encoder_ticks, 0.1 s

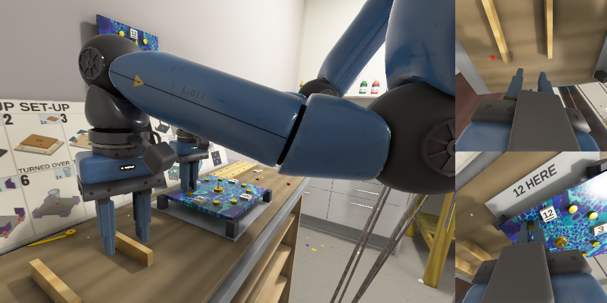R joints -31 24 69 0 -93 49, 506 41 921, 0 0 -100, -31 -95 0, 13. L joints 15 -3 110 0 -107 -34, 396 303 950, 0 0 -100, -32 -95 0, 34. Torso joints 817. Base. Camera 141 466 1136, 49 -85 -21, -86 -51 5
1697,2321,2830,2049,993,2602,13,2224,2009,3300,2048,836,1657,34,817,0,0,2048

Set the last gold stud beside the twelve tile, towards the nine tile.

1697,2324,2801,2049,1019,2602,0,2224,2015,3292,2048,834,1658,34,816,0,0,2048
